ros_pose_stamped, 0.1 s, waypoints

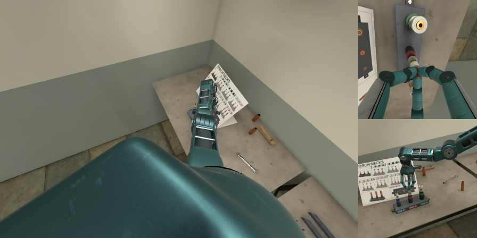R 518 332 156, -20 18 -96, -72 64 27, 4, tips 0 -10 152, 9 5 152, -9 5 152. Base. Camera 75 53 867, 34 40 -85, 76 -65 0
pose: {position: {x: 0.5177, y: 0.3319, z: 0.1556}, orientation: {x: 0.408, y: -0.903, z: -0.124, w: 0.052}}
gripper: {position: 0.0040}
thumb: {thumb_x: 0.0000, thumb_y: -0.0100, thumb_z: 0.1521}
index: {index_x: 0.0091, index_y: 0.0052, index_z: 0.1519}
middle: {middle_x: -0.0090, middle_y: 0.0052, middle_z: 0.1519}
base: {forward: 0.0000, left: 0.0000, turn_left: 0.000}

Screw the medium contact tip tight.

pose: {position: {x: 0.5163, y: 0.3321, z: 0.1553}, orientation: {x: 0.055, y: -0.990, z: -0.132, w: 0.009}}
gripper: {position: 0.0000}
thumb: {thumb_x: 0.0000, thumb_y: -0.0011, thumb_z: 0.1481}
index: {index_x: -0.0008, index_y: -0.0007, index_z: 0.1460}
middle: {middle_x: 0.0011, middle_y: 0.0001, middle_z: 0.1459}
